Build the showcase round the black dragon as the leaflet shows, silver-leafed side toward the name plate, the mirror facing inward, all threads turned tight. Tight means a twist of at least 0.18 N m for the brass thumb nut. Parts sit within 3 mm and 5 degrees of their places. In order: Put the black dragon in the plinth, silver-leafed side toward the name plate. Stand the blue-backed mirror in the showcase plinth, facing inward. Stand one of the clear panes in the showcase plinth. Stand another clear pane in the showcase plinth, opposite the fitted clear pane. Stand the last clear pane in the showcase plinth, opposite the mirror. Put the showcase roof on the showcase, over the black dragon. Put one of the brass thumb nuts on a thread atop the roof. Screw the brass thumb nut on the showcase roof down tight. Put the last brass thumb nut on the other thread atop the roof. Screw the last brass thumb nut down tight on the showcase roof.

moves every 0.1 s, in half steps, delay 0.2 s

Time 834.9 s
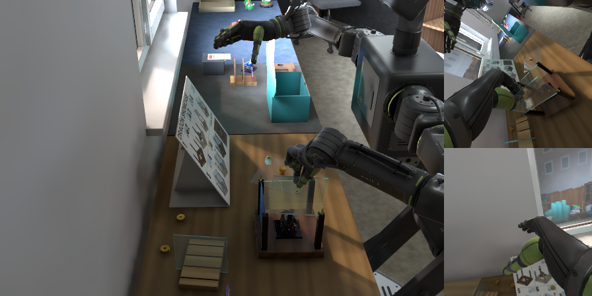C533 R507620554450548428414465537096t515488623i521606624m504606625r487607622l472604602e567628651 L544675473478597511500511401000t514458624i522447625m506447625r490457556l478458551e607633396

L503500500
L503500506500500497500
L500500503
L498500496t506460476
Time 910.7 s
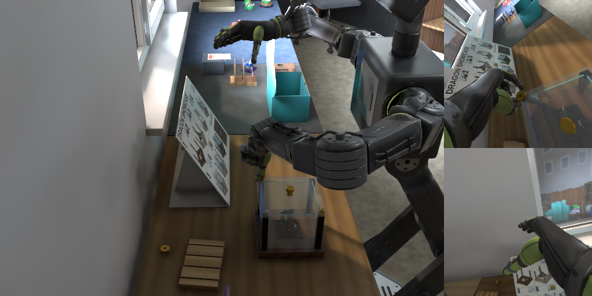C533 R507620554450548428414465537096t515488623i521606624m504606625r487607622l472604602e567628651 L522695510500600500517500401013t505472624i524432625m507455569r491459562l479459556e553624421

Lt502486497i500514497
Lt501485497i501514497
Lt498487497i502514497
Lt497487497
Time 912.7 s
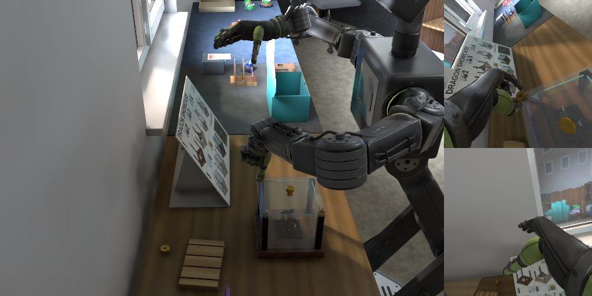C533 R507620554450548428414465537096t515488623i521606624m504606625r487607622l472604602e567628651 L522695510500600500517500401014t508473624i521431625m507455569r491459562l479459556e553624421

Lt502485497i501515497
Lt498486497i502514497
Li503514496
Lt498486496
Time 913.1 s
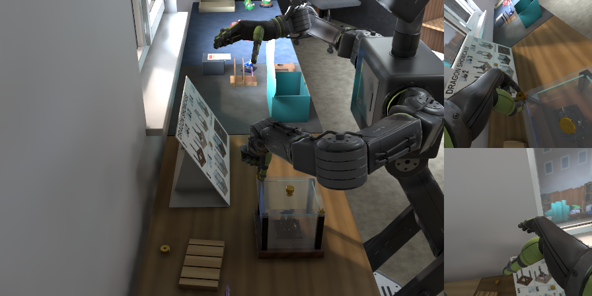C533 R507620554450548428414465537096t515488623i521606624m504606625r487607622l472604602e567628651 L522695510500600500517500401010t515470624i515435625m507455569r491459562l479459556e553624421

Lt498485496i504514496
Lt498484496i504514495
Lt498483496i504515495
Lt499483497i502515496
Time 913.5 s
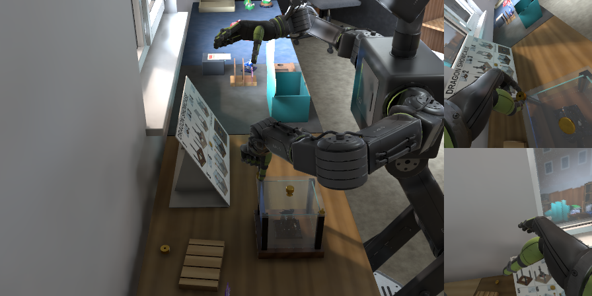C533 R507620554450548428414465537096t515488623i521606624m504606625r487607622l472604602e567628651 L522695510500600500517500402009t512470624i518435625m507455569r491459562l479459556e553624421

Lt501483497i501515496
Li499515496
Lt496498500i503502500
Lt495501500i504499500
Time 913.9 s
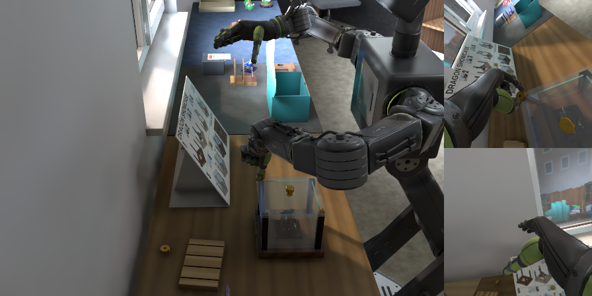C533 R507620554450548428414465537096t515488623i521606624m504606625r487607622l472604602e567628651 L522695510500600500517500402004t504466624i527439625m507455569r491459562l479459556e553624421

Li504498500
Lt501504499i500496499
Lt508507500i493493500
Lt513508500i487493500
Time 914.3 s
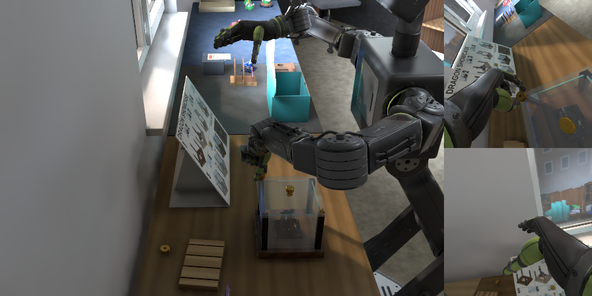C533 R507620554450548428414465537096t515488623i521606624m504606625r487607622l472604602e567628651 L522695510500600500517500402005t499466624i531438625m507455569r491459562l479459556e553624421

Lt513506500i486495500
Lt509499499i492501499
Lt504491498i497509498
Lt502485497i501515497
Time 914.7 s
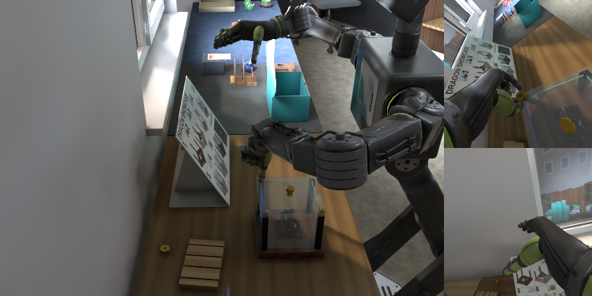C533 R507620554450548428414465537096t515488623i521606624m504606625r487607622l472604602e567628651 L522695510500600500517500401016t511474624i519431625m507455569r491459562l479459556e553624421

Lt498486497i502514497
hold
Lt498487497i503513497
Lt498486496i504514496
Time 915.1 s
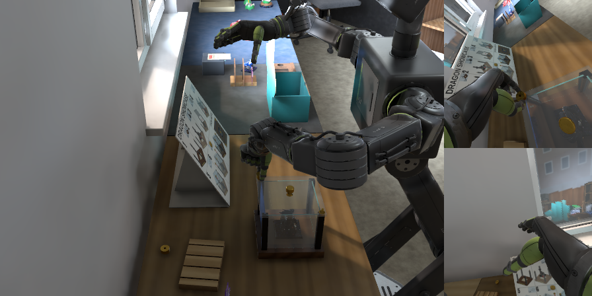C533 R507620554450548428414465537096t515488623i521606624m504606625r487607622l472604602e567628651 L522695510500600500517500401010t515470624i515435625m507455569r491459562l479459556e553624421

Lt498485496i504514496
Lt498484497i504515496
Lt499483497
Lt500483497i501515496
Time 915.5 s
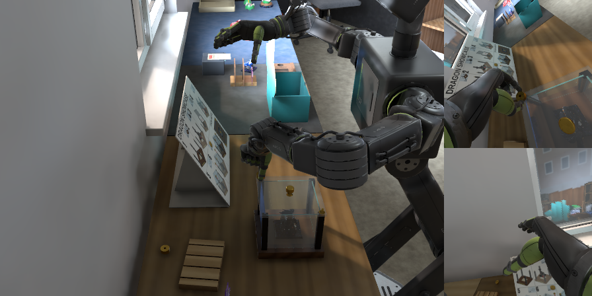C533 R507620554450548428414465537096t515488623i521606624m504606625r487607622l472604602e567628651 L522695510500600500517500402008t509469624i521436625m507455569r491459562l479459556e553624421

Lt502483497i500515496
Lt497497500i503503500
Lt496500500i503500500
Lt496502500i504497500
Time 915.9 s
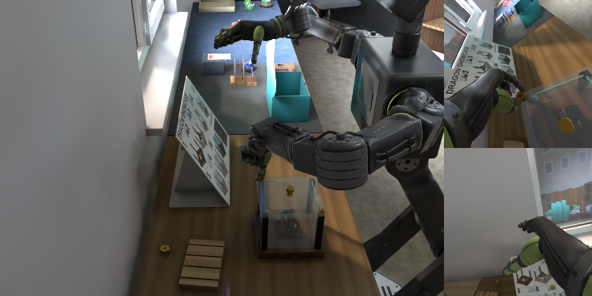C533 R507620554450548428414465537096t515488623i521606624m504606625r487607622l472604602e567628651 L522695510500600500517500402003t503465624i527440625m507455569r491459562l479459556e553624421

Lt499503500i501496500
Lt505506500i496494500
Lt512508500i489493500
Lt514507500i486494500
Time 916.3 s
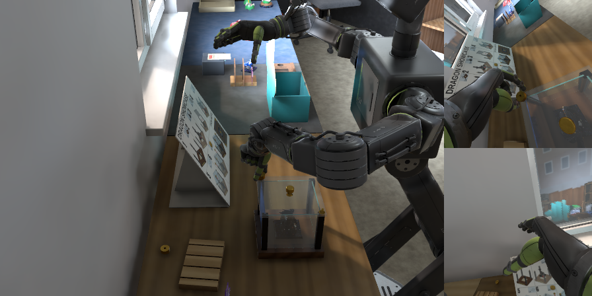C533 R507620554450548428414465537096t515488623i521606624m504606625r487607622l472604602e567628651 L522695510500600500517500402005t499467624i531437625m507455569r491459562l479459556e553624421

Lt511502499i490499499
Lt505494498i495506498
Lt503487497i500513497
Lt501485497i501515497
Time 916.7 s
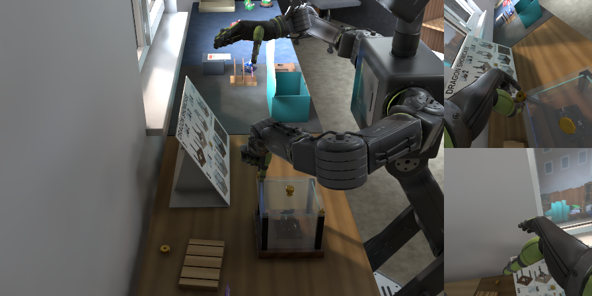C533 R507620554450548428414465537096t515488623i521606624m504606625r487607622l472604602e567628651 L522695510500600500517500401016t514474624i517431625m507455569r491459562l479459556e553624421

Lt498487497i502514497
Lt498487497i503514497
Lt497486496i504514496
Lt497485497i504514496
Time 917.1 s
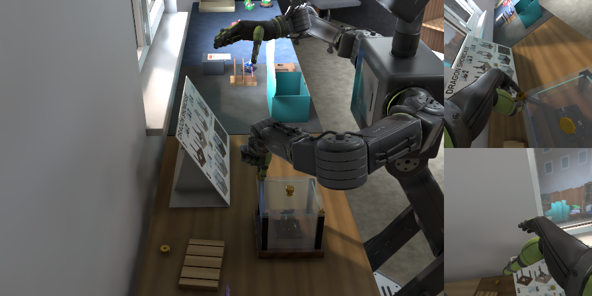C533 R507620554450548428414465537096t515488623i521606624m504606625r487607622l472604602e567628651 L522695510500600500517500401010t515470624i515435625m507455569r491459562l479459556e553624421

Lt498484497i504514496
Lt499483497i504515496
Lt500483497i502515496
Lt502483497i500515496
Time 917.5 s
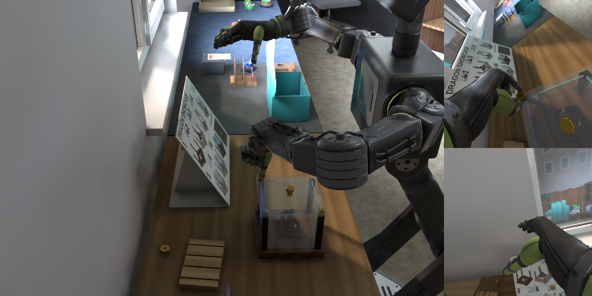C533 R507620554450548428414465537096t515488623i521606624m504606625r487607622l472604602e567628651 L522695510500600500517500402008t509469624i521436625m507455569r491459562l479459556e553624421

Lt503484497
Lt497499500i503501500
Lt496502500i505498500
Lt497503500i504497500
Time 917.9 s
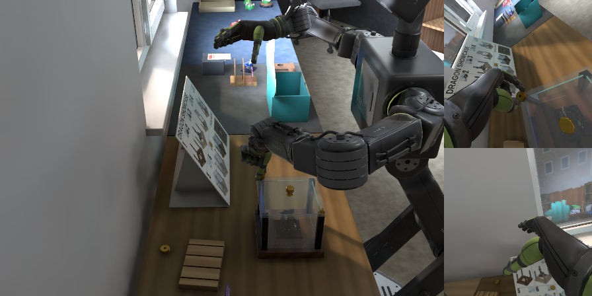C533 R507620554450548428414465537096t515488623i521606624m504606625r487607622l472604602e567628651 L522694510500600500517500402002t502465624i527440625m507455569r491459562l479459556e553624421

Lt502505500i498495500
Lt509508500i491493500
Lt514507500i486493500
Lt513504499i488497499
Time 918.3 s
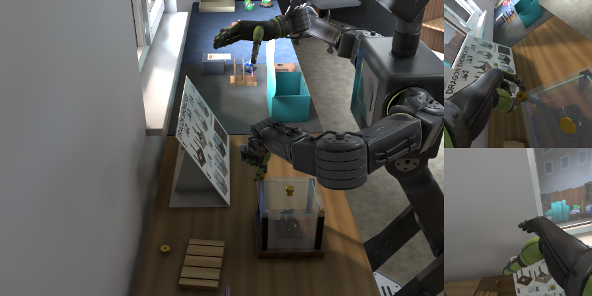C533 R507620554450548428414465537096t515488623i521606624m504606625r487607622l472604602e567628651 L522695510500600500517500402006t499467624i531437625m507455569r491459562l479459556e553624421

Lt507498499i493503499
Lt503490498i498510498
Lt502485497i501514497
Lt498486497i502514497
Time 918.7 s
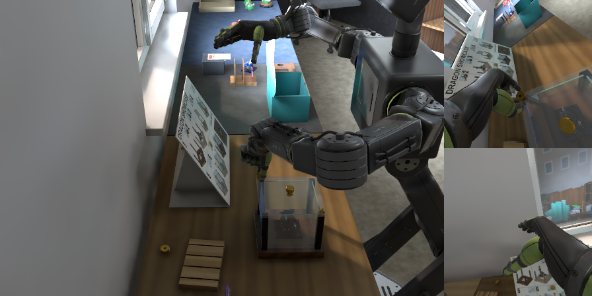C533 R507620554450548428414465537096t515488623i521606624m504606625r487607622l472604602e567628651 L522695510500600500517500401014t515473623i516432625m507455569r491459562l479459556e553624421

Li503514497
Lt497486496
Li504514496
Lt498485496i504514495
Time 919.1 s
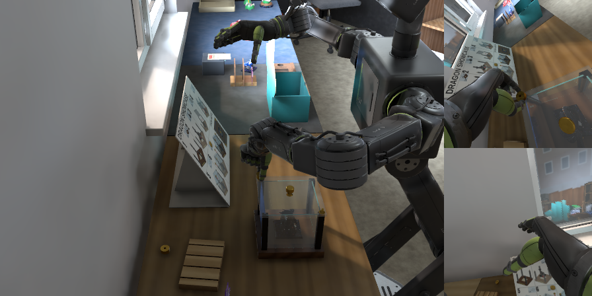C533 R507620554450548428414465537096t515488623i521606624m504606625r487607622l472604602e567628651 L522695510500600500517500402010t513470624i516435625m507455569r491459562l479459556e553624421

Lt499484497i504515496
Lt499483498
Lt501483498i501515496
Li500515496
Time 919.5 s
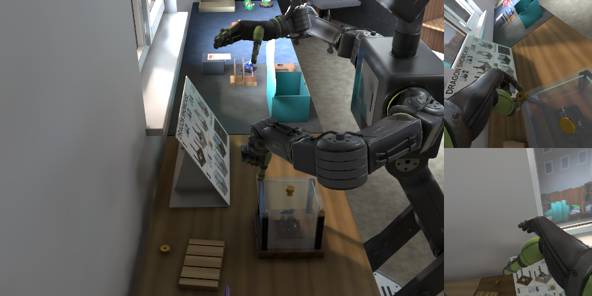C533 R507620554450548428414465537096t515488623i521606624m504606625r487607622l472604602e567628651 L522695510500600500517500402008t507469623i522437625m507455569r491459562l479459556e553624421

Lt497497500i504502500
Lt496501500i504499500
Lt496502500i504498500
L503500500t499504499i500496499
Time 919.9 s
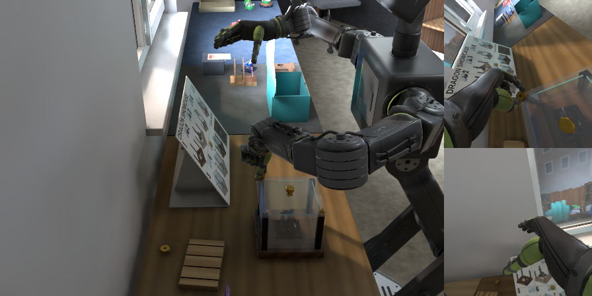C533 R507620554450548428414465537096t515488623i521606624m504606625r487607622l472604602e567628651 L522694510500600500517500402002t502465624i528440625m507455569r491459562l479459556e553623421

Lt506507500i494493500
Lt513508500i488492500
Lt514506500i486495500
Lt510501499i491500499
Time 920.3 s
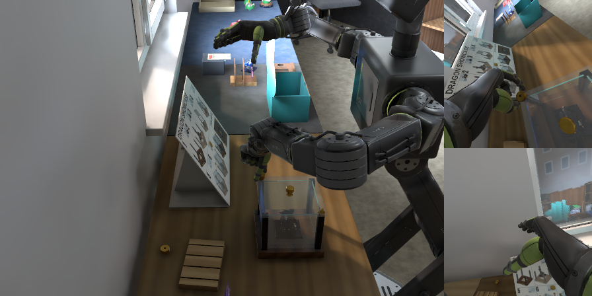C533 R507620554450548428414465537096t515488623i521606624m504606625r487607622l472604602e567628651 L522695510500600500517500401008t501469624i529435625m507455569r491459562l479459556e553624421

Lt505493498i497508498
Lt502486497i500514497
Lt501485497i501515497
Lt498486497i502514497
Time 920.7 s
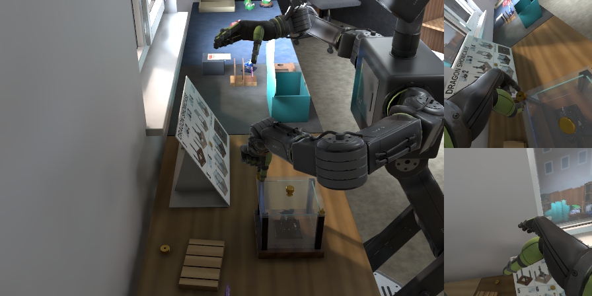C533 R507620554450548428414465537096t515488623i521606624m504606625r487607622l472604602e567628651 L522695510500600500517500401013t515472623i516433624m507455569r491459562l479459556e553624421

Li503514497
Lt497486496i504514496
Lt497485496i504514496
Lt497484497i504515496
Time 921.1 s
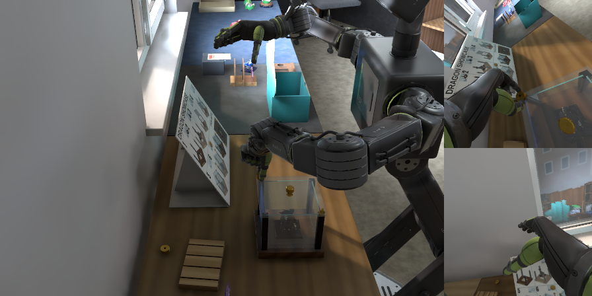C533 R507620554450548428414465537096t515488623i521606624m504606625r487607622l472604602e567628651 L522695510500600500517500401010t512470624i517435625m507455569r491459562l479459556e553624421

Lt498483497i504515496
Lt500483497i503516496
Lt502483497
Li498514495
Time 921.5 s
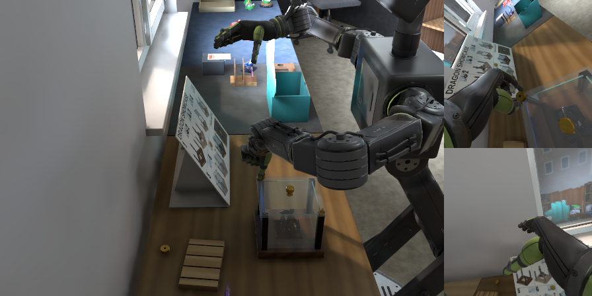C533 R507620554450548428414465537096t515488623i521606624m504606625r487607622l472604602e567628651 L522695510500600500517500402006t505467624i524438625m507455569r491459562l479459556e553624421

Lt497500500i503500500
Lt495502500i504497500
Lt497504500i502496500
Lt503506500i497494500
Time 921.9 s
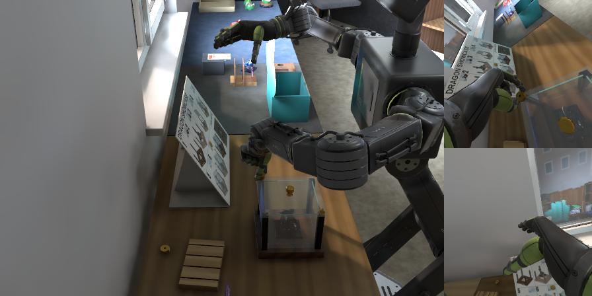C533 R507620554450548428414465537096t515488623i521606624m504606625r487607622l472604602e567628651 L522695510500600500517500402002t501465624i529440625m507455569r491459562l479459556e553624421

Lt511508500i490493500
Lt515507500i487494500
Lt512503500i489498500
Lt506496499i494504499
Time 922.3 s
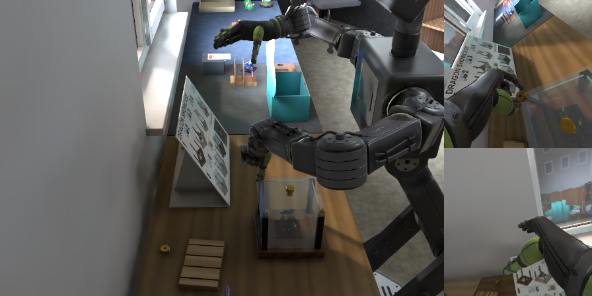C533 R507620554450548428414465537096t515488623i521606624m504606625r487607622l472604602e567628651 L522695510500600500517500401013t506472624i524432625m507455569r491459562l479459556e553624421

Lt503488498i499512498
Lt502485497i501515497
Lt498486497i502514497
hold
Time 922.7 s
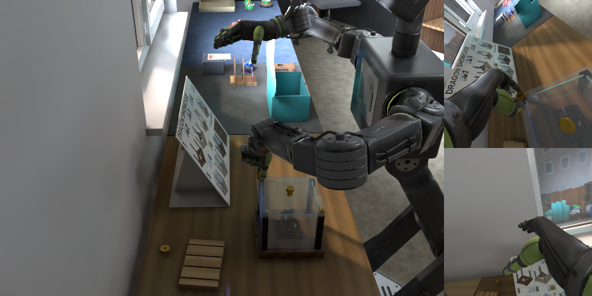C533 R507620554450548428414465537096t515488623i521606624m504606625r487607622l472604602e567628651 L522695510500600500517500401011t515470624i515435625m507455569r491459562l479459556e553624421

Lt498486496i504514496
Lt498485496
Lt497484496i504515495
Lt498483496i504515495
Lt499483497i503516496
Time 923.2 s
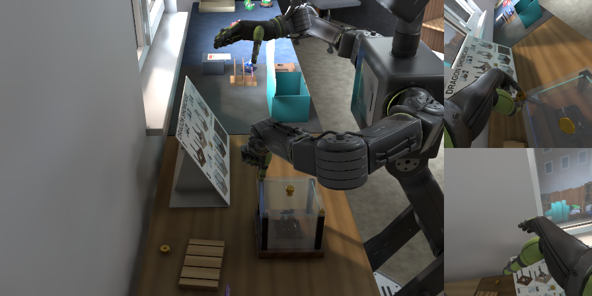C533 R507620554450548428414465537096t515488623i521606624m504606625r487607622l472604602e567628651 L522695510500600500517500402010t511470624i519435625m507455569r491459562l479459556e553624421

Lt501483497
Li498515496
Lt497498500i502501500
Lt496501500i504498500
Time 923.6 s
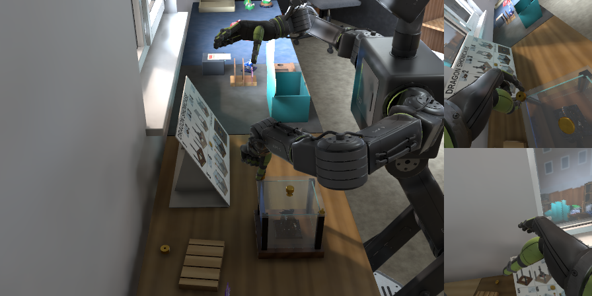C533 R507620554450548428414465537096t515488623i521606624m504606625r487607622l472604602e567628651 L522695510500600500517500402003t503466624i526439625m507455569r491459562l479459556e553624421

Lt497502500i504497500
Lt501505500i500495500
L503500500t508508500i493493500
Lt513508500i487493500
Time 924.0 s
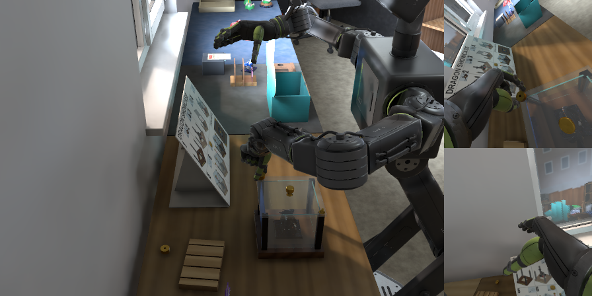C533 R507620554450548428414465537096t515488623i521606624m504606625r487607622l472604602e567628651 L522695510500600500517500402005t499466624i531438625m507455569r491459562l479459556e553624421

Lt513505500i487496500
Lt509499499i492502499
Lt504491498i497509498
Lt502485497i501515497
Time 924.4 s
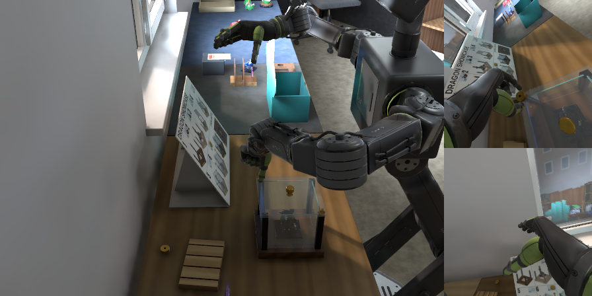C533 R507620554450548428414465537096t515488623i521606624m504606625r487607622l472604602e567628651 L522695510500600500517500401016t511474624i519430626m507455569r491459562l479459556e553624421

Lt498486497i502515497
hold
Lt498486497i503514496
Lt498485497i504514496
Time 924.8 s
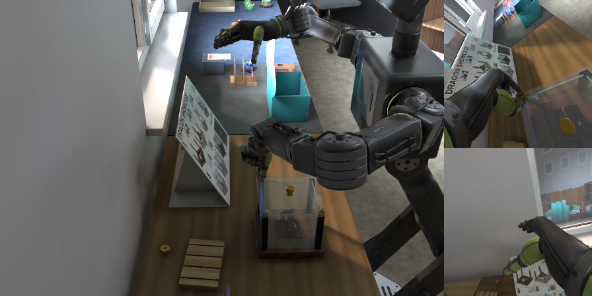C533 R507620554450548428414465537096t515488623i521606624m504606625r487607622l472604602e567628651 L522695510500600500517500401010t514470624i516435625m507455569r491459562l479459556e553624421

Lt497484496i504514495
Lt498484496i504515495
Lt499483496
Lt500483497i502516496
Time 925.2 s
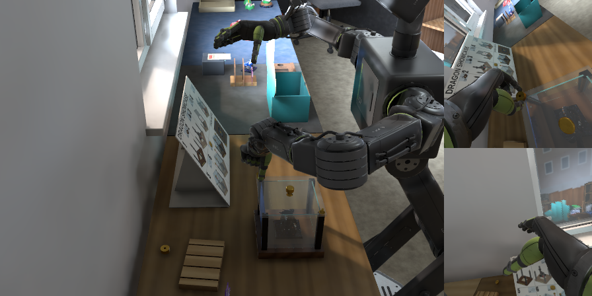C533 R507620554450548428414465537096t515488623i521606624m504606625r487607622l472604602e567628651 L522695510500600500517500402009t509469624i520436625m507455569r491459562l479459556e553624421

Lt502483497
Lt497497500i503503500
Lt496500500i503499500
Lt496502500i504498500
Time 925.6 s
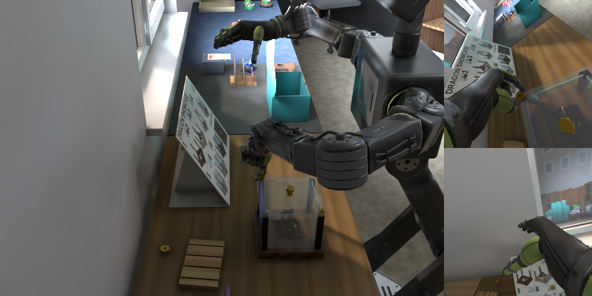C533 R507620554450548428414465537096t515488623i521606624m504606625r487607622l472604602e567628651 L522695510500600500517500402002t502465624i528440625m507455569r491459562l479459556e553624421

Lt498503500i501497500
Lt505506500i496494500
Lt512508500i489492500
Lt515507500i486494500
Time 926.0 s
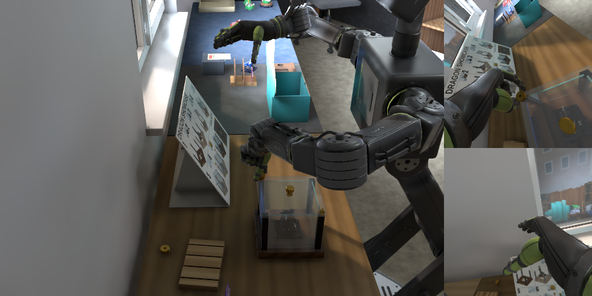C533 R507620554450548428414465537096t515488623i521606624m504606625r487607622l472604602e567628651 L522695510500600500517500402006t499467624i530437625m507455569r491459562l479459556e553624422

Lt511502499i490499499
Lt505494499i495506499
Lt502487498i500513498
Lt501485497i501515497
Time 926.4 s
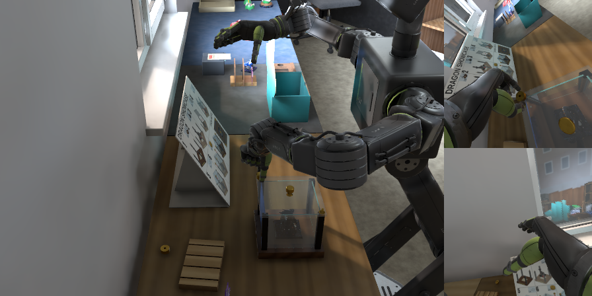C533 R507620554450548428414465537096t515488623i521606624m504606625r487607622l472604602e567628651 L522695510500600500517500401015t514473623i516431625m507455569r491459562l479459556e553624422

Lt498486497i502514497
Li503514496
Lt498486496i504514496
Lt498485496i504514495
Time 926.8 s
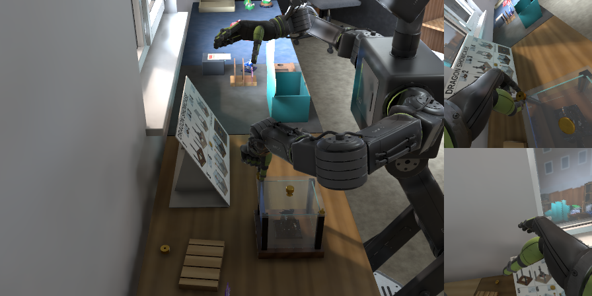C533 R507620554450548428414465537096t515488623i521606624m504606625r487607622l472604602e567628651 L522695510500600500517500401010t514470624i516435625m507455569r491459562l479459556e553624421

Lt498484496i504515495
Lt498483497i503515496
Lt499483497i502515496
Lt501483497i500515496
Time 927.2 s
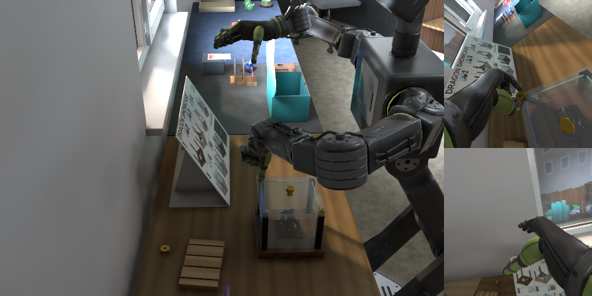C533 R507620554450548428414465537096t515488623i521606624m504606625r487607622l472604602e567628651 L522695510500600500517500402008t508469624i522436625m507455569r491459562l479459556e553624421

Lt503483497i499515496
Lt496498500i503501500
Lt495501500i504498500
Lt497503500i503497500
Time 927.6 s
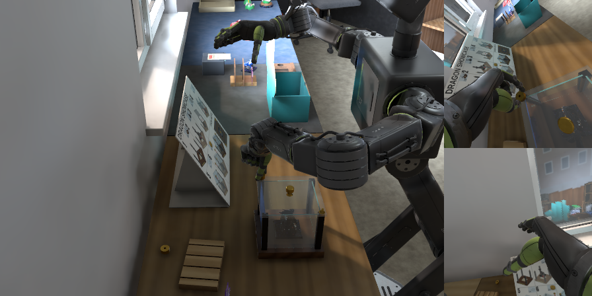C533 R507620554450548428414465537096t515488623i521606624m504606625r487607622l472604602e567628651 L522695510500600500517500402002t502465624i528440625m507455569r491459562l479459556e553624421

Lt502505500i498495500
Lt509508500i491493500
Lt514507500i487493500
Lt513504499i488497499
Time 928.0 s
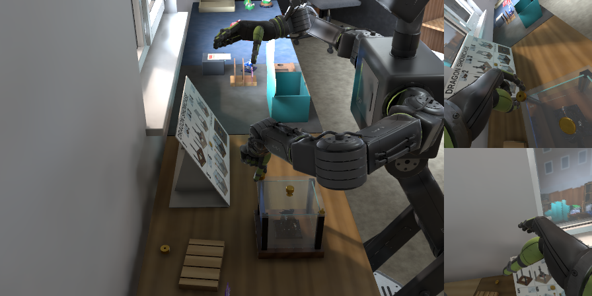C533 R507620554450548428414465537096t515488623i521606624m504606625r487607622l472604602e567628651 L522695510500600500517500402008t500468624i529436625m507455569r491459562l479459556e553624422

Lt508498499i493503499
Lt503490498i498510498
Lt502485497i501515497
Lt498486497i502514497
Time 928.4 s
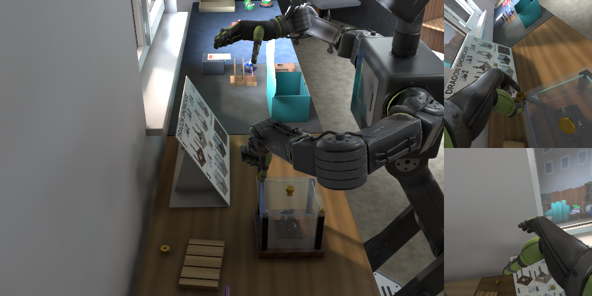C533 R507620554450548428414465537096t515488623i521606624m504606625r487607622l472604602e567628651 L522695510500600500517500401013t515472623i515433625m507455569r491459562l479459556e553624422

hold
Lt498486496i504514496
Lt498486496
Lt497485497i504514496
Lt498484497i504515496
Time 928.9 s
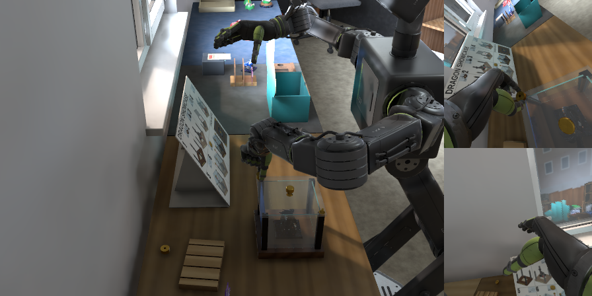C533 R507620554450548428414465537096t515488623i521606624m504606625r487607622l472604602e567628651 L522695510500600500517500401010t513470624i516435625m507455569r491459562l479459556e553624421

Lt498483497i503515496
Lt500483497i501515496
Lt502483497i499515496
Lt497497500i503503500
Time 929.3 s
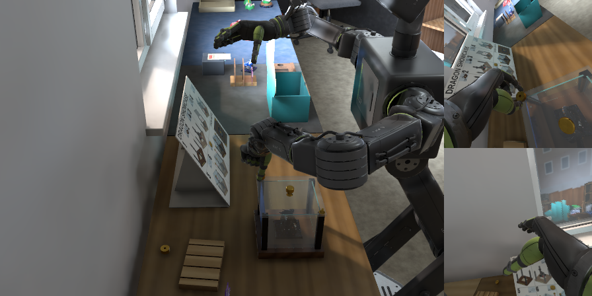C533 R507620554450548428414465537096t515488623i521606624m504606625r487607622l472604602e567628651 L522695510500600500517500402006t505467624i525438625m507455569r491459562l479459556e553624421

Lt496500499i505500499
Lt496501499i505498499
Lt499503500i500496500
Lt506507500i494493500
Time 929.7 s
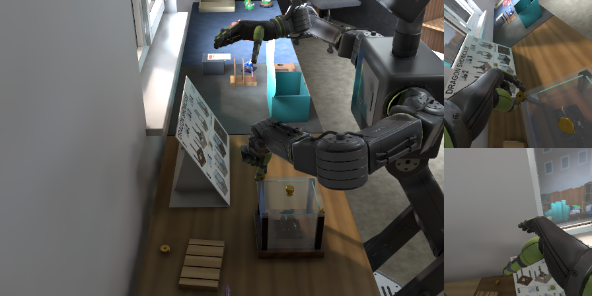C533 R507620554450548428414465537096t515488623i521606624m504606625r487607622l472604602e567628651 L522695510500600500517500402004t501466624i529439625m507455569r491459562l479459556e553624421

Lt513508500i488493500
Lt514506500i486495500
Lt510501500i491500500
Lt505493499i497508499
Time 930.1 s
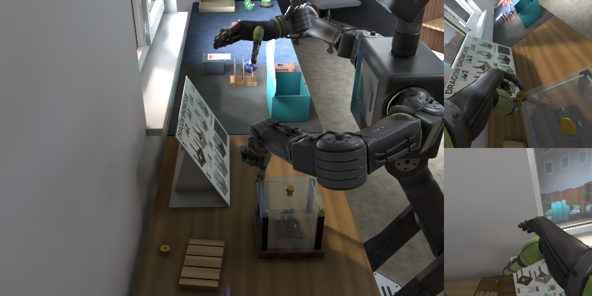C533 R507620554450548428414465537096t515488623i521606624m504606625r487607622l472604602e567628651 L522695510500600500517500401012t506471624i524433625m507455569r491459562l479459556e553624422

Lt502486497i500514497
Lt501485497i501514497
Lt498487497i502513497
Lt497487496i503513496
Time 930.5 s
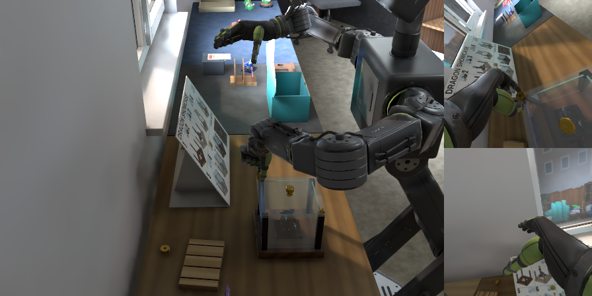C533 R507620554450548428414465537096t515488623i521606624m504606625r487607622l472604602e567628651 L522695510500600500517500401011t515471624i516435625m507455569r491459562l479459556e553624421

Lt497486496i504514496
Lt497485496i504514496
Lt498484497i504515496
Lt498483497i503515496
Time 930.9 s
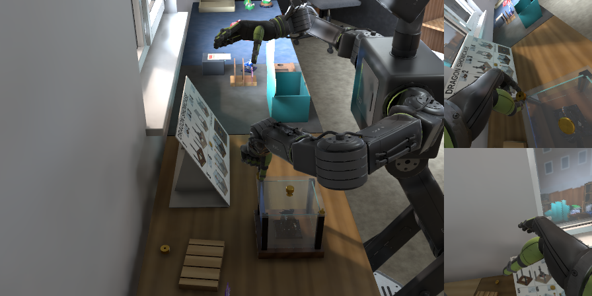C533 R507620554450548428414465537096t515488623i521606624m504606625r487607622l472604602e567628651 L522695510500600500517500402009t512470624i517435625m507455569r491459562l479459556e553624421

Lt500483497i502515496
Lt502483497i501515496
hold
Lt496499500i503500500
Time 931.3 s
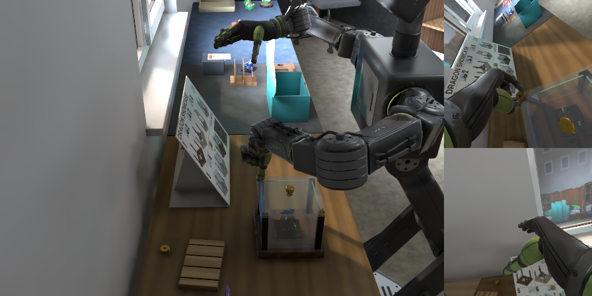C533 R507620554450548428414465537096t515488623i521606624m504606625r487607622l472604602e567628651 L522695510500600500517500402005t505467624i525438625m507455569r491459562l479459556e553624421

Lt495502500i504497500
Lt497503500i502496500
Lt503506500i497494500
Lt510508500i490493500
